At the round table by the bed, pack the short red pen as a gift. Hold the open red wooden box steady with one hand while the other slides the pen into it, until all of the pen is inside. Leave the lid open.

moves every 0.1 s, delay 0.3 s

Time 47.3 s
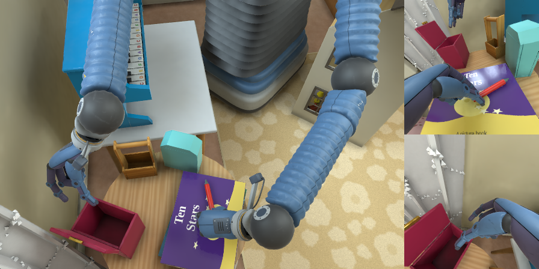C560 R431669306506585448403517516037t515504643i515578643m506534580r492532570e459606452 L508700307494591540599500515005t517477645i515451642m506463567r491464558e605659385

hold
R501508500t499503500i500496499 L501497500
R502515500t499505500i500494499 L500488500498501501500
R502520500 L498478499494502503500t499490500i502509496
R502519500t499505500i500496500 L495471498491504505500t499494500i501505498
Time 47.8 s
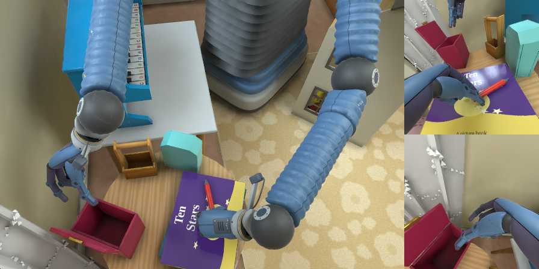C560 R431669306506585448403517516037t515504643i515578643m506534580r492532570e459606452 L508700307494591540599500515005t517477645i515451642m506463567r491464558e605659385

R502519500t499505500i500496500 L491470496488505506500t499496500i501504498m500501499r500501501
R502517500t499505500i500496500 L487471495486506507500m500501500
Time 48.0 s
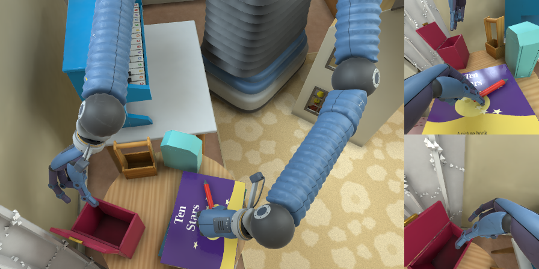C560 R431672306507585448403517515033t515507644i515574642m506535580r492532570e461608452 L508698307494592539599501514005t517476645i514451642m506462567r491464558e606659385

R501513500t499505500i500496500 L484473493485506507500i501505498m500501501r500501502
R502508499t499505500i500496500 L481474491484506508500
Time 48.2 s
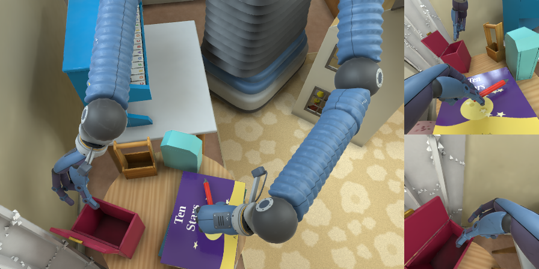C560 R431676306507585448403517516029t515509644i515572642m506535580r492532570e463609451 L507692306492594533599505511005t517476645i515450642m506462567r491464558e608658385

R501504500t499505500i500496500 L479477490484506508500
Rt499505500i500496500 L479479490485506507500
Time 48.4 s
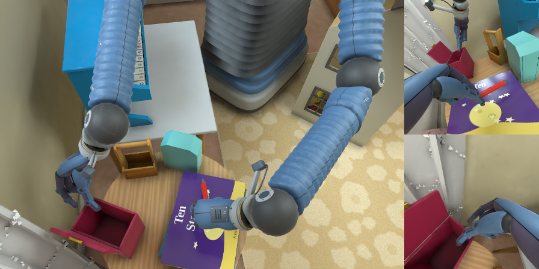C560 R431680306506585448403517516025t516512644i515569642m506535580r492532570e466611451 L503686305488596524599511506005t517477645i515450642m506463568r491465559e608658384

Rt499505500i500496500 L478480490485506507500
Rt499505500i500496500 L478480489484506508500
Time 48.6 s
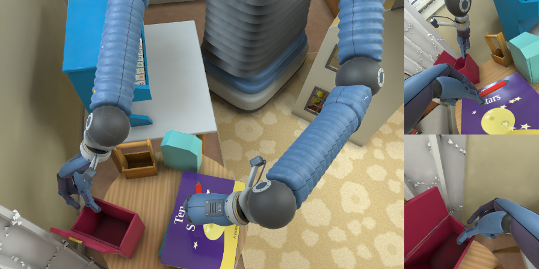C560 R431682306507585448403517515021t516515644i515566642m506535580r492532570e468611450 L499680302484598513599516500005t517477645i515450642m506463569r491465560e607657384

Rt499505500i500496500 L478482489484506508500
Rt499505500i500496500 L477482489485506508500
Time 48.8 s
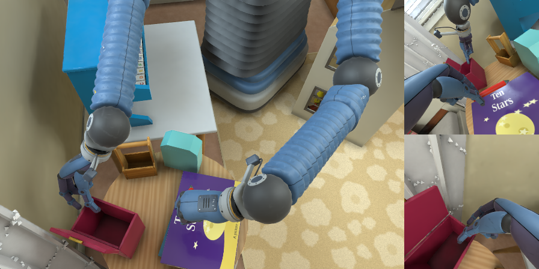C560 R431682306506585448403517516018t516517644i515564642m506535580r492532570e468611450 L494675299479598503598521494005t517477645i515450642m506463569r491465560e605656383

Rt499505500i500496500 L477482490485506508500
Rt499505500i500495500 L477481490484506508500
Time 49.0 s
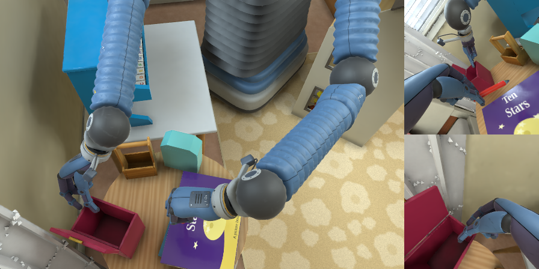C560 R431682306506585448403517516014t516519644i515562642m506535580r492532570e468611450 L489670297473596492596525486005t517477645i515450642m506463569r491465560e603656383

Rt499505500i500495500 L477482492484506507500
Ri500495500 L475483494484506507500
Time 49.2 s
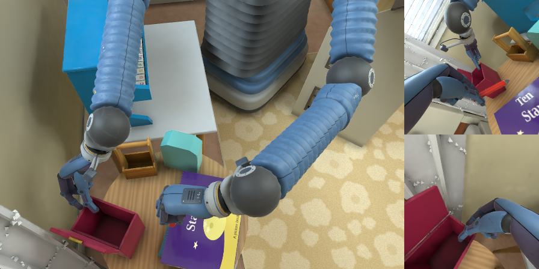C560 R431682306506585448403517516011t516521645i515560642m506535580r492532570e468611450 L483666294467593483593529479005t517477645i515450642m506463569r491465560e600655382

Rt499504500i500495500 L473485496484506508500
Ri500498500 L472489497485506508500
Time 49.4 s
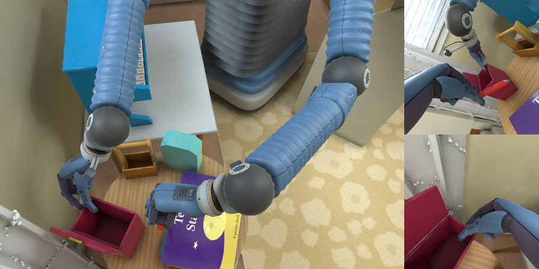C560 R431682306506585448403517516008t516523645i515557642m506535580r492532570e468611450 L478662291461589474591531471005t517477645i515450642m506463569r491465560e596655382

Rt499503499i500500499m500499501 L475495499487505507500
Rt499503499 L480499499490503505500
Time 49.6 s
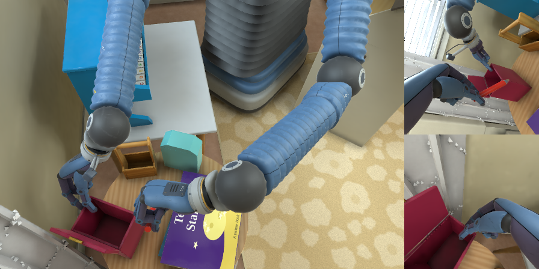C560 R431682306506585448403517516005t516525645i515554642m506535580r492532570e468611450 L472658289456583466588532464005t517477645i515450642m506463569r491465560e593655382

Rt499504500 L489501500494502503500
R501500500t499501500 L497500500
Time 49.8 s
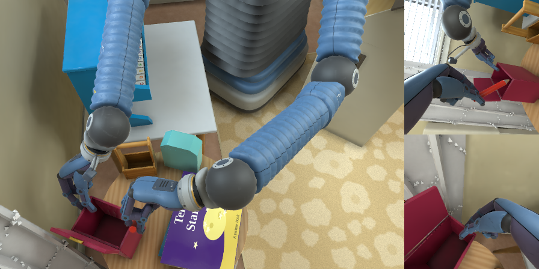C560 R431682306506585448403517516003t516526645i515553643m506535580r492532570e468611450 L465655288449576459584532456005t517477645i515450642m506463569r491465560e589655383

Rt499504500i500496499m501499498r500500498
Rm501500496r500500496
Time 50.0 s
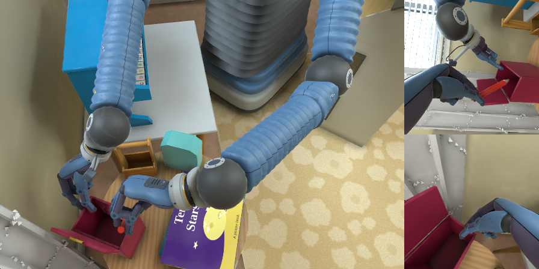C560 R431682306506585448403517516002t516527644i515553642m506535581r492532570e468611450 L460654288445571455581532451005t517477645i515450642m506463569r491465560e586656384

hold
Rm500500496r500501497
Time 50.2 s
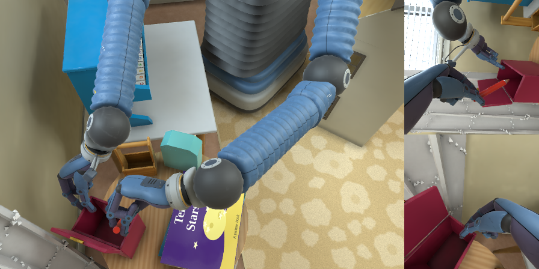C560 R431682306506585448403517516002t516528644i515554642m506535581r492532570e468611450 L459654288444569454581532450005t517477645i515450642m506463569r491465560e585656384

Rm500500496r500501497 L499505501500499499500
Rm500500496 L495513503500499498500
